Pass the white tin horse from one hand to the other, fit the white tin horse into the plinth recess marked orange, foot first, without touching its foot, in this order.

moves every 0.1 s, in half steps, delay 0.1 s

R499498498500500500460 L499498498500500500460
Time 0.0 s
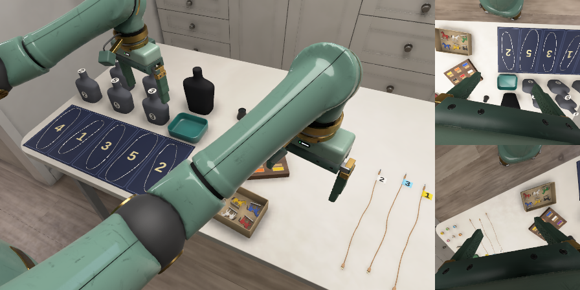C548 R529615324500600499421500562110e473585287 L449615394499600500421499562110e386577364

R503498501501498497460 L503496494500500500460
R506494503501492497460 L511494487500502500460
R512490505501484493460 L525490475497504499467
R519484510503476489460 L536486462497504499500
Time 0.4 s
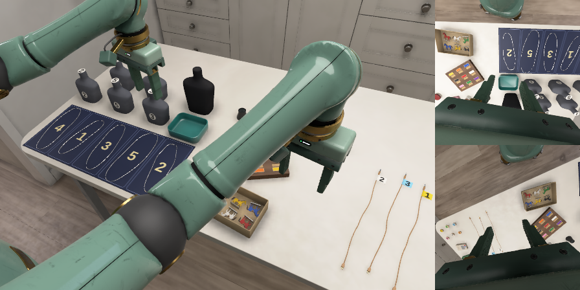C548 R530614325501600499419501559048e473585287 L450614392499600500422499563039e386577364

R523482512506472485481 L544482451497506499500
R526480513505470484500 L548478446497506499500
R526480513504468482500 L550478442495506498500
R527478515505466484500 L552478441495506498500e546488479
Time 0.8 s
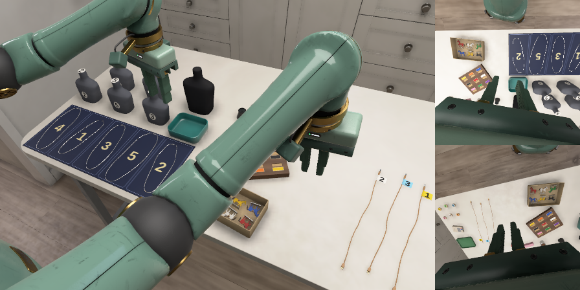C548 R535610328512599504409509541014e475585286 L460610382500600498425501566037e393574362

R528478514506466483500 L552476441495508498500
R528478514506466483500 L551478444497506499500
R527478515504466482500 L553478443497506499500
R527478515504468482500 L550478442495506498500
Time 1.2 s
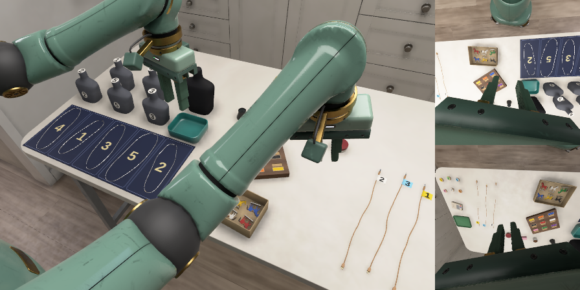C548 R541606331522597512403520517014e477585286 L471606370500600495428504569037e402571358

R527478515505468484500 L550476442495508498500
R528478514506468483500 L551478444496508497500
R528478514506466483500 L553478443496506497500
R526480513505466484500e515502490 L550478442496506497500
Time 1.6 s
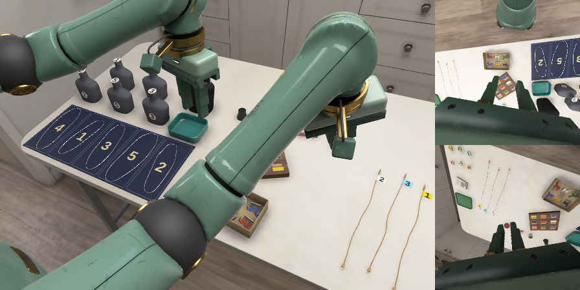C548 R547602334530593521405531495014e479584285 L483602358501600491432507573037e412566352

R526478513505468484500e518502490 L550478445496506497500
R527478515506468483500e516500491 L548480451496506497500e540460464
R527480515505468484500 L537484459
R526480513505470484500 L525486470499504498500
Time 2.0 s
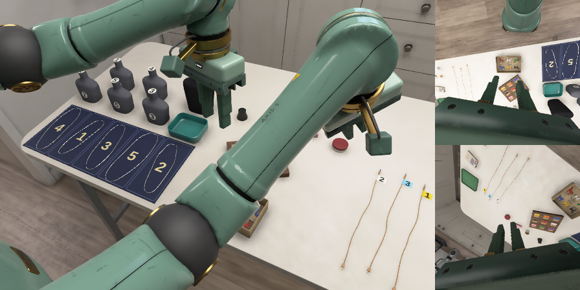C548 R553597338534588532414543474014e483584284 L493597347501599488435510575037e422558344

R519484510504476486500 L514494483
R511488508504482491500
R506494503502490495500 L500498500
R503496501
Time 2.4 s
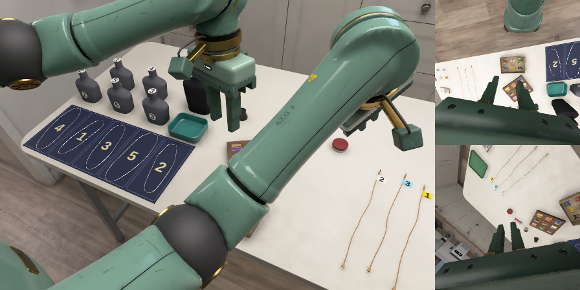C548 R557595340535585540423550461014e485583283 L496596344501599488436510576037e425555341

hold
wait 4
R499506498e496504505 L500504500e500506500
R500514500e489510513 L500514500e501514502
R498524501e485518518 L500524500e502526504
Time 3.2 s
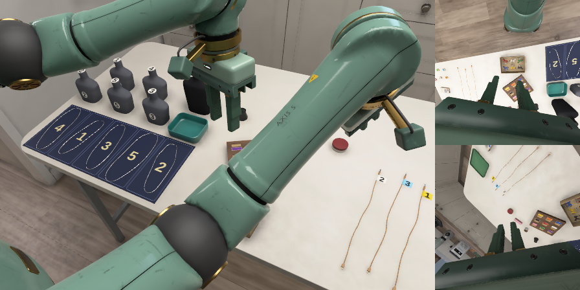C548 R557595340536585540423551461014e485584283 L496596345502599488436510576037e425555341

R498532501e486528519 L500532500e501536506
R500540500e487536518 L500540500e500546509
R500548500e488542516 L499548498e500552509
R500552500e487542514 L499552498498500501500e499554507
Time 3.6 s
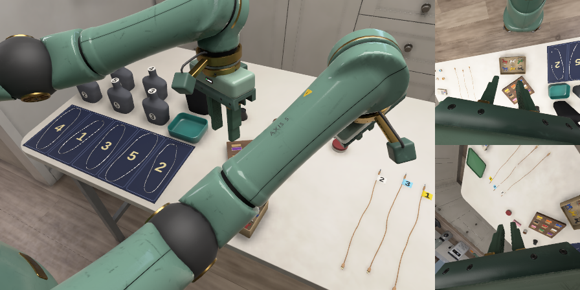C548 R557602340535585540423551461014e482589287 L496604345502599488436510576037e425563342

R499550498e489542513 L500552500e500552509
R499542498e495542512 L500544500e501548511
R500542500e497542511 L499540498e500548512
R500542500e497540511 L499540498e500548512
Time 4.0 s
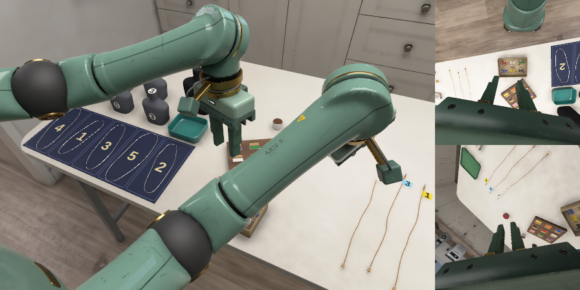C548 R557613340535585540423550461014e480599289 L496615345501599487436511576037e425574344

R500544500e495542512 L500544500e501548513
R497544499e497544511 L498546501e500548516
R498540501e497544511 L498542501e500546516
R499540498e500542512 L499538498e502544515
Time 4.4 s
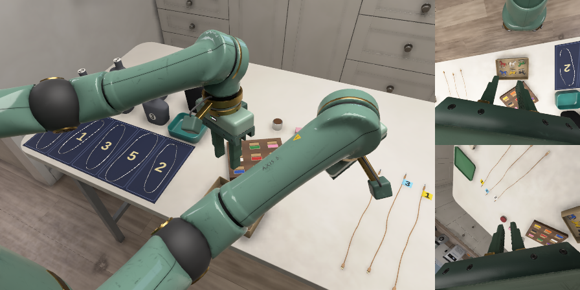C548 R557622340535585540423551461014e479608291 L496624345501599487436511576037e425584347

R499542498e500542512 L499540498e502546515
R500542500e500544512 L499542498e502546515
R500542500e500544512 L500542500e501544518
R500540500e500542512 L500540500e502542520
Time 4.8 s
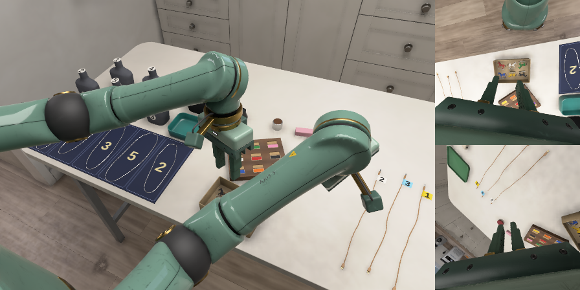C548 R557631340535585540423551461014e478617294 L496633345501599487436511576037e425594350

R499540498e500544512 L497542499e502542520
R499538498e500542512 L497540499e502540520
R499540498e500542512 L500540500e502538520
R498540501e500542512 L500538500e502538520
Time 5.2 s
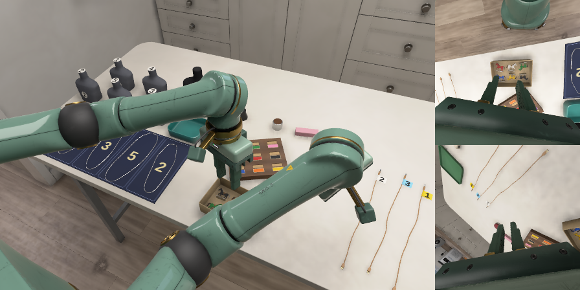C548 R557640340536585540423551461014e478627296 L496642345501599487436511576037e425603354

R500538500e500542512 L499538498e503536521
R499540498e501542513 L497540499e501536522
R499536498e501540513 L500536500e504532523
R499536498e501542513 L499536498e504532523
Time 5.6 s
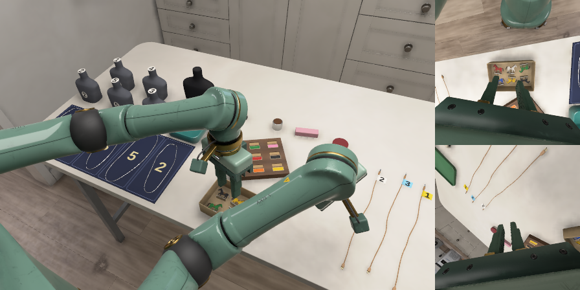C548 R557649340535585540423551461014e477636298 L496650345501599487436511576037e425611359

R498536501e499542514 L497538499e503530526
R500536500e500540516 L497538499e503528526
R499530498e502538517 L499530498e504522528
R499522498e503536514 L500522500e506514527
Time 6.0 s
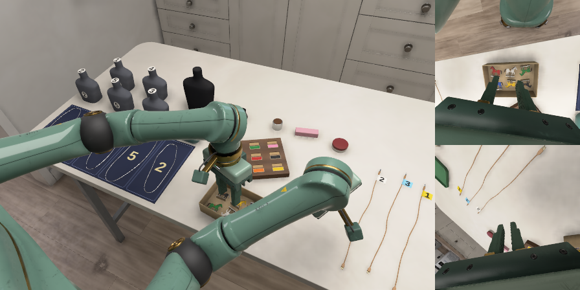C548 R557656340536585540423551461014e477645301 L496658345501599487436511576037e425617364

R498510501e505522509 L499512498e502500520
L497502499e500490512
R498498496
hold
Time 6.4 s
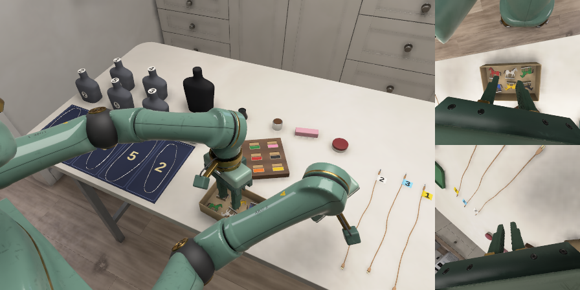C548 R557659340536585540423551461014e477650303 L496661345502599487436511576037e426618369

hold
hold
L498508496
L497516495
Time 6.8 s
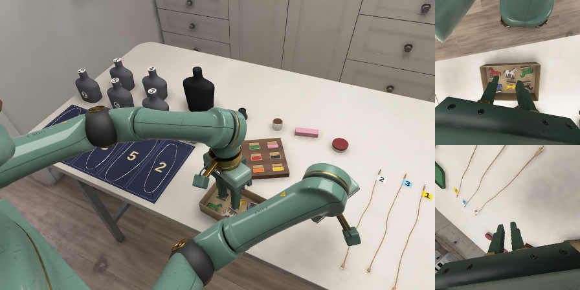C548 R557659340536585540423551461014e477650303 L496661345501599487436511576037e426617369

L495528496
L495538496503500501500
L495544496
L497542495
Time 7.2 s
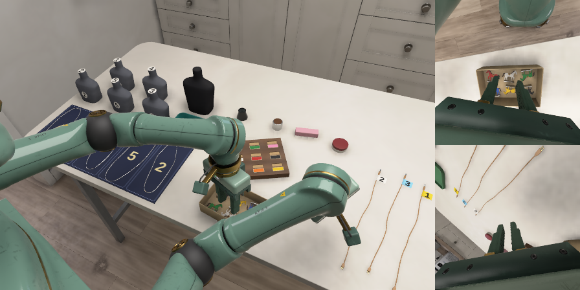C548 R557659340536585540423551461014e477650303 L495667344501599488436510576037e425621368

L499532498
L500520500
L499510498
hold
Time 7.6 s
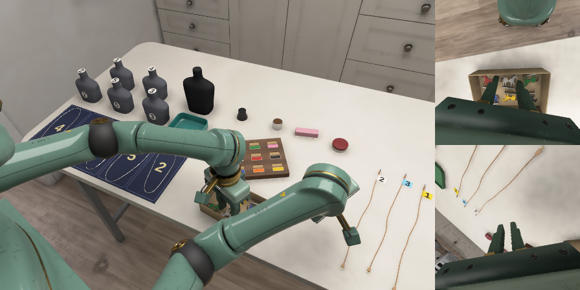C548 R557659340536585540423551461014e477650303 L495674343501599488436510576037e425625367

hold
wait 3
L498502501
L498504501
L500506500
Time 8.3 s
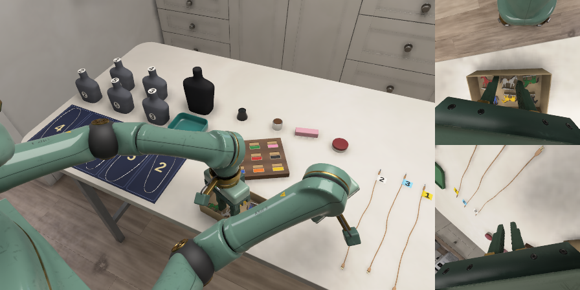C548 R557660340536585540423551461014e477650303 L495675343501599488436510576037e424626367

L500508500
L499510498
L499510498
L499506498
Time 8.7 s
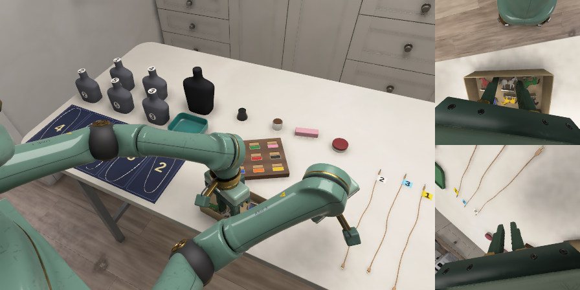C548 R557660340536585540423551461014e477650303 L495676343501599488436510576037e424627367

L499504498
hold
hold
L500500500499502498496
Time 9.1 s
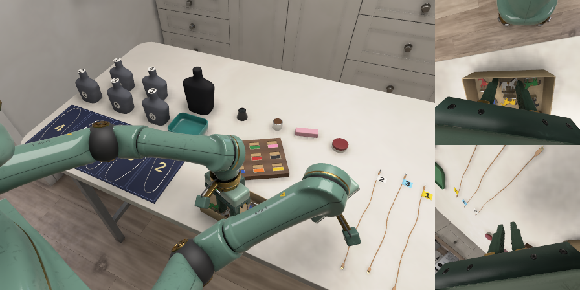C548 R557659340536585540423551461014e477650303 L495677343501599488436510576037e424627366

hold
L500500500500500500496
hold
L499500498500500500496
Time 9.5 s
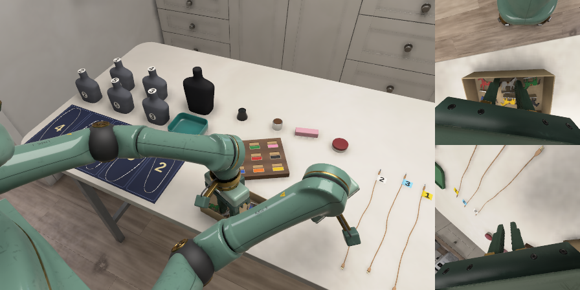C548 R557660340536585540423551461014e477650303 L495677343501599488436510576032e424627367

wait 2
R495496503502494499500 L499494498
R490492508502488499500e509508491 L500484500
R483488514501478497500e517516481 L498464501
R477486517502472495500e524520478 L498448501498498501500
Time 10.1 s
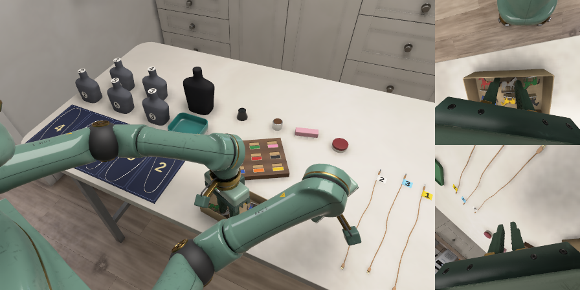C548 R556659341534584542425551458014e478650302 L495676343501599488436510577032e424626367

R475482521503466496500e529520475 L500442504494492501500
R473482522503464496500e536518473 L503446510489488501500
R472482524503462496500e537516472 L507460517485480502500
R471482525503462496500e539512472 L508474523480474502500
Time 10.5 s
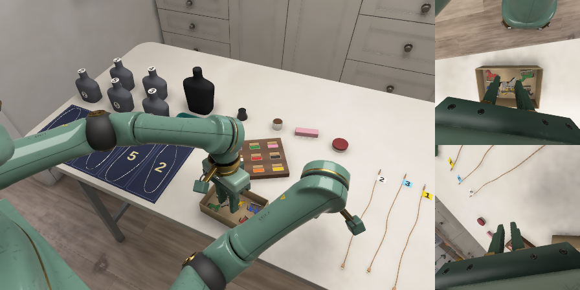C548 R551656345526583549438554442014e484654297 L495665345502599484433513573032e424620369

R470482524503462496500e542508472 L507482526477472504500
R471482523504462495500e535502481 L510484526476470502500
R471482523504462495500e526496490 L509486525476470502500
R472480524503462496500 L509486525476470502500
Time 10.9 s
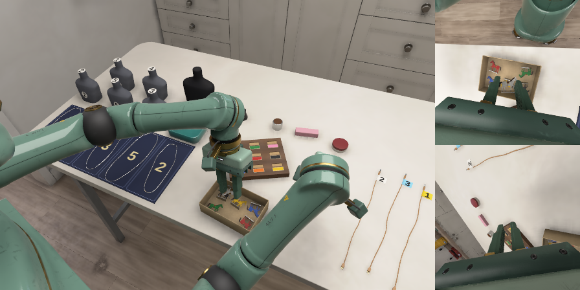C548 R545652350515581556458557429014e491656292 L497660350505595469419522555032e423618371

R471480523503462496500 L508486527476470502500
R471480523503462496500 L508486527476470502500
R471480523504462495500 L508486527476470502500
R470480524504462495500 L509486525476470502500
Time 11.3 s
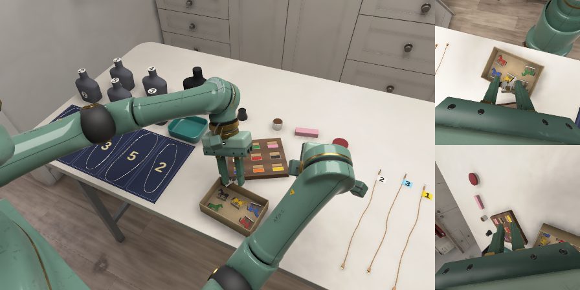C548 R539648356501580560481559421014e497654292 L499658356512588454409528531032e421618373

R472480524502464495500 L509486525479472503500
R472480524502464495500 L509486525476470502500
R471480523503462496500 L509486525476470502500
R471482523503462496500 L507486526476470502500
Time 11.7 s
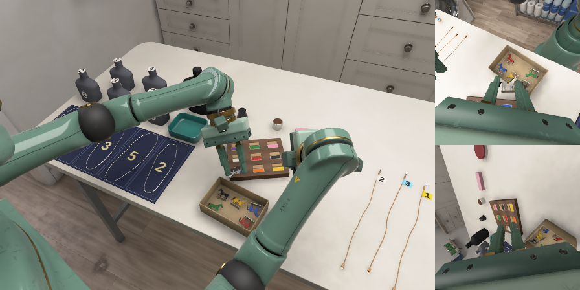C548 R534644361488580559505560420014e501649293 L501655361521579443405530506032e420619374

R471480523504464495500 L509486525476472502500
R471480523504464495500 L508486527476470502500
R471480523503462496500 L508486527476470502500
R471480523503462496500 L510484526478470501500
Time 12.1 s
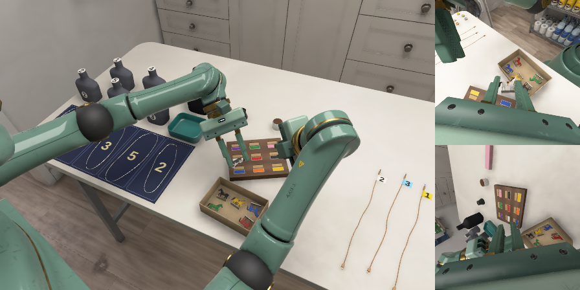C548 R528641366474579556528561426014e504644295 L503652367533569436406527480032e417620376

R471480523502464495500 L509486525476470502500
R471480523503464494500 L507486526476470502500
R472480524504464495500 L507486526476470502500
R472482524503464496500 L509486525477472504500
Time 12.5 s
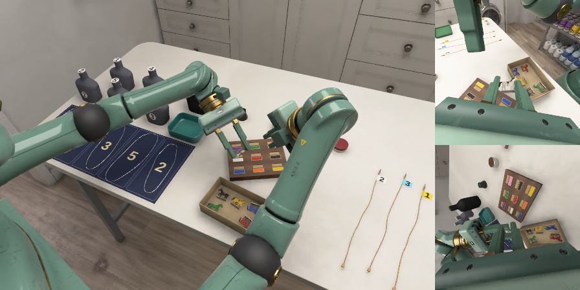C548 R522637371463580548549561438014e507636299 L505650373547558434413520455032e414622378

R471486523503466496500e494458526 L509484525476470502500
R473494522503472496500e483466528 L509484525476470502500
R473506522503480496500e477482524 L507486526478472501500
R476516518501488497500e476494518 L507488521480476502500
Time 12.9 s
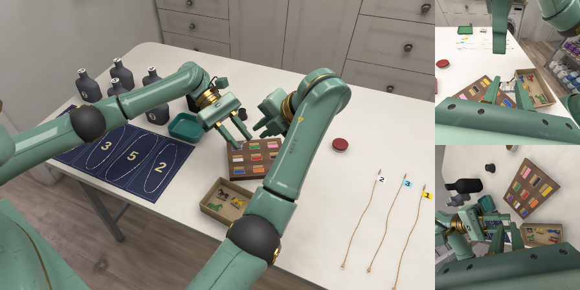C548 R516634376454580538565560453014e506627304 L507647378560548436425508435032e410625380

R482520512e480506509 L505492518485480502500
R488516507 L503492510489486501500
R493508504 L502496504
R498502501
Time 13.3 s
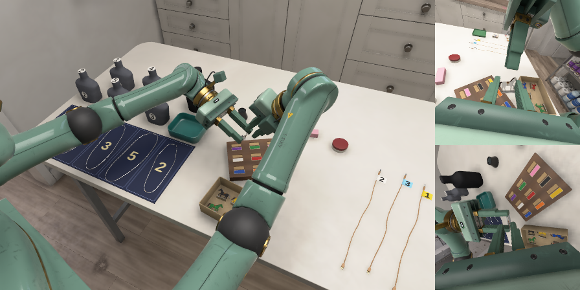C548 R512638380452580536568560457014e502627307 L508645382569541440435499424032e407627381

L500498500499500498500
hold
hold
hold
